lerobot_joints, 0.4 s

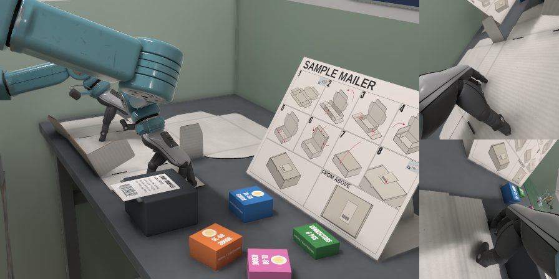R joints 75 24 -103 89 54 -98 134, 446 -192 0, -23 1 -97, 42 -90 -11, 25, tips 16 19 107, 16 74 108, 6 44 75. L joints 29 18 -26 91 33 -65 -13, 527 136 12, 1 -1 -100, -79 61 -1, 73, tips 15 14 122, 15 -104 124, 6 -43 75. Torso joints 289. Base. Camera -133 -1095 533, 57 74 -36, 79 -61 0
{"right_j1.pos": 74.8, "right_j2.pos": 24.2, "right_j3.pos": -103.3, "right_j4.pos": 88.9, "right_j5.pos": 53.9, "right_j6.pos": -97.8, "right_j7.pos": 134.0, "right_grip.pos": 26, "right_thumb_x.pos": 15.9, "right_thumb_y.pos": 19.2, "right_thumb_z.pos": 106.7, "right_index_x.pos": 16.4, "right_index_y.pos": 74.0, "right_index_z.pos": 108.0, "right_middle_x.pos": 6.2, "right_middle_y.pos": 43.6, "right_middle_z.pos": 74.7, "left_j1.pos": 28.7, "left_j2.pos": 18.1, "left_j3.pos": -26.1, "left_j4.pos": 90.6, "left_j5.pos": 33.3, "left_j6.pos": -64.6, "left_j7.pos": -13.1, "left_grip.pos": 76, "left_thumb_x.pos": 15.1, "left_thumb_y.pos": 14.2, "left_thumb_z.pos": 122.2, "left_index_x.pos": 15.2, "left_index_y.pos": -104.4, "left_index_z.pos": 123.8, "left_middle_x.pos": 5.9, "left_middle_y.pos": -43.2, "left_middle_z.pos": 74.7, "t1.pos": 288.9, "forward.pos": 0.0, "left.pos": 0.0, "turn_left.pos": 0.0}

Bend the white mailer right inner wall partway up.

{"right_j1.pos": 74.7, "right_j2.pos": 22.3, "right_j3.pos": -102.2, "right_j4.pos": 86.6, "right_j5.pos": 55.0, "right_j6.pos": -98.0, "right_j7.pos": 132.8, "right_grip.pos": 26, "right_thumb_x.pos": 15.9, "right_thumb_y.pos": 18.9, "right_thumb_z.pos": 106.6, "right_index_x.pos": 16.3, "right_index_y.pos": 74.2, "right_index_z.pos": 107.4, "right_middle_x.pos": 6.1, "right_middle_y.pos": 43.5, "right_middle_z.pos": 75.0, "left_j1.pos": 27.9, "left_j2.pos": 17.8, "left_j3.pos": -26.5, "left_j4.pos": 87.8, "left_j5.pos": 33.5, "left_j6.pos": -62.1, "left_j7.pos": -14.6, "left_grip.pos": 60, "left_thumb_x.pos": 16.1, "left_thumb_y.pos": -6.9, "left_thumb_z.pos": 127.3, "left_index_x.pos": 16.1, "left_index_y.pos": -90.2, "left_index_z.pos": 127.5, "left_middle_x.pos": 5.9, "left_middle_y.pos": -43.2, "left_middle_z.pos": 74.6, "t1.pos": 287.7, "forward.pos": 0.0, "left.pos": 0.0, "turn_left.pos": 0.0}
